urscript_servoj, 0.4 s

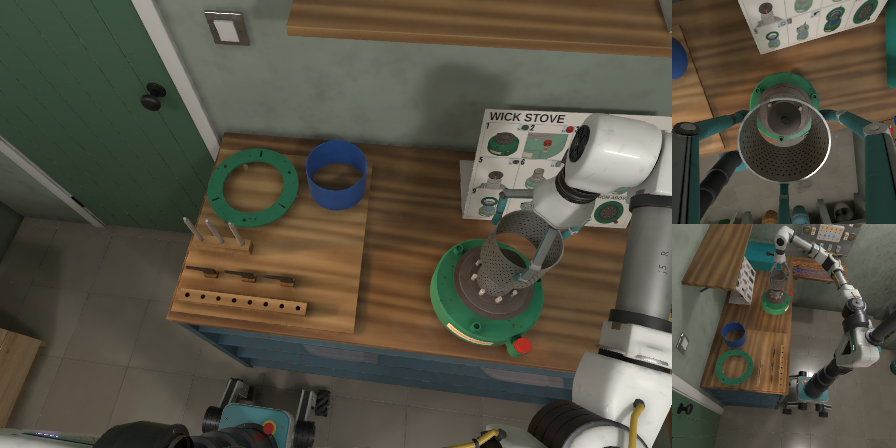R joints 85 80 -66 72 -97 108 -57, 464 -601 1165, 0 0 -100, -67 -74 0, 116, tips 0 -64 199, 56 32 199, -56 33 199. Torso joints 463. Base. Camera 109 -331 1893, 44 10 -89, 14 -99 -4
servoj([1.4808, 1.3893, -1.1465, 1.2598, -1.6966, 1.8776, -0.9913])
rq_move(86)
set_thumb([0.000, -0.064, 0.199])
set_index([0.056, 0.032, 0.199])
set_middle([-0.056, 0.033, 0.199])
set_torso([0.463])
set_base([0.000, 0.000, 0.0000])

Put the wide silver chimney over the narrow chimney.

servoj([1.4685, 1.3951, -1.1501, 1.2672, -1.6937, 1.8630, -0.9892])
rq_move(108)
set_thumb([0.000, -0.054, 0.199])
set_index([0.040, 0.023, 0.199])
set_middle([-0.041, 0.024, 0.199])
set_base([0.000, 0.000, -0.0001])
